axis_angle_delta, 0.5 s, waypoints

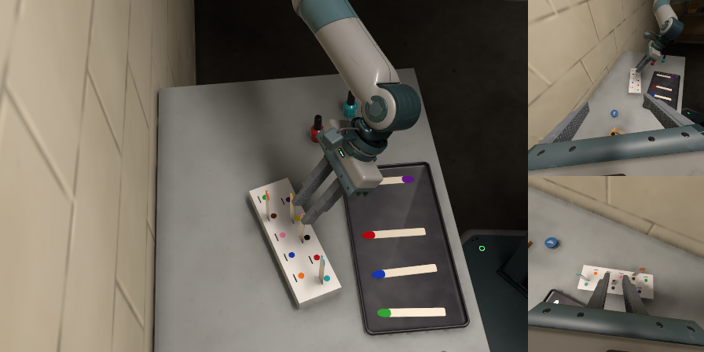R 506 -361 149, 50 -19 -84, -35 -94 0, 30. L 688 -9 375, -5 -79 -62, -99 10 -5, 128. Camera 912 35 1144, -34 -42 -84, -74 67 -4

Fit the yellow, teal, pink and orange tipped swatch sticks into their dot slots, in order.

right position: 0.8 -0.2 -3.4; rotation: -0.64 -0.77 0.00 0.4
left position: 0.0 0.0 0.0; rotation: -0.85 -0.53 0.00 0.1
